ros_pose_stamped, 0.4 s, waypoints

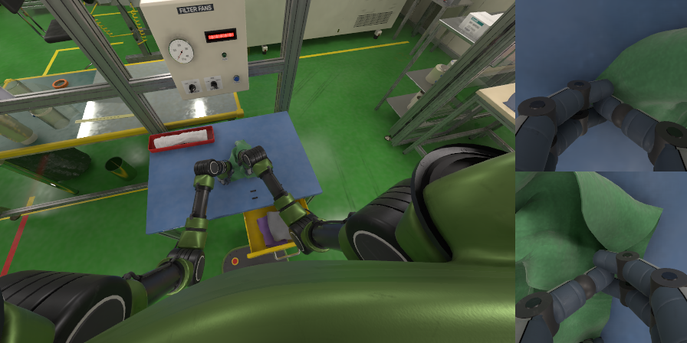R 536 -65 828, 0 0 -100, -91 -41 0, 0, tips 0 2 142, 12 2 145, -12 4 145. L 513 46 815, 0 0 -100, 60 -80 0, 0, tips 0 2 142, 12 1 144, -12 1 144. Base. Camera 94 -15 1654, 45 -11 -88, -23 -97 0
right_pose: {position: {x: 0.5361, y: -0.0655, z: 0.8282}, orientation: {x: -0.841, y: 0.542, z: 0.000, w: 0.001}}
right_gripper: {position: 0.0000}
right_thumb: {thumb_x: 0.0000, thumb_y: 0.0018, thumb_z: 0.1418}
right_index: {index_x: 0.0115, index_y: 0.0024, index_z: 0.1452}
right_middle: {middle_x: -0.0115, middle_y: 0.0036, middle_z: 0.1451}
left_pose: {position: {x: 0.5125, y: 0.0463, z: 0.8147}, orientation: {x: 0.948, y: 0.318, z: 0.000, w: 0.000}}
left_gripper: {position: 0.0000}
left_thumb: {thumb_x: 0.0000, thumb_y: 0.0023, thumb_z: 0.1423}
left_index: {index_x: 0.0115, index_y: 0.0011, index_z: 0.1444}
left_middle: {middle_x: -0.0115, middle_y: 0.0011, middle_z: 0.1443}
base: {forward: 0.0000, left: 0.0000, turn_left: 0.000}

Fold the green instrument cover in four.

right_pose: {position: {x: 0.5359, y: -0.0897, z: 0.8226}, orientation: {x: -0.838, y: 0.545, z: 0.001, w: 0.000}}
right_thumb: {thumb_x: 0.0000, thumb_y: 0.0170, thumb_z: 0.1319}
right_index: {index_x: 0.0115, index_y: -0.0119, index_z: 0.1378}
right_middle: {middle_x: -0.0115, middle_y: -0.0101, middle_z: 0.1385}
left_pose: {position: {x: 0.5119, y: 0.0466, z: 0.8108}, orientation: {x: 0.948, y: 0.318, z: -0.001, w: -0.001}}
left_gripper: {position: 0.0001}
left_thumb: {thumb_x: 0.0000, thumb_y: -0.0170, thumb_z: 0.1299}
left_index: {index_x: 0.0115, index_y: 0.0169, index_z: 0.1355}
left_middle: {middle_x: -0.0115, middle_y: 0.0169, middle_z: 0.1355}
base: {forward: -0.0001, left: -0.0001, turn_left: 0.000}
